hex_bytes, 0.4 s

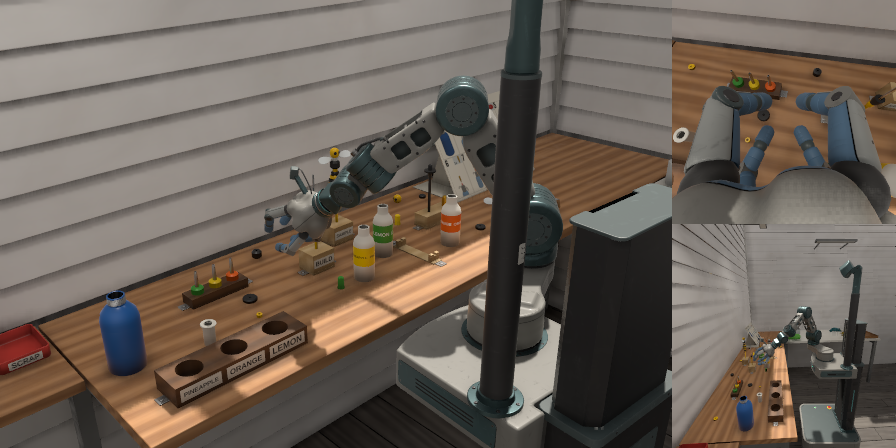R -142 682 1469, -60 62 50, 79 55 26, 50, tips 0 -35 157, 35 0 157, 0 34 158, -34 0 158. Base. Camera 859, -1 41 91, 100 3 0

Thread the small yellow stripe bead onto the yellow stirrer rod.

602480A8C8C377D760B04800800800800800800800800800800800800800800800
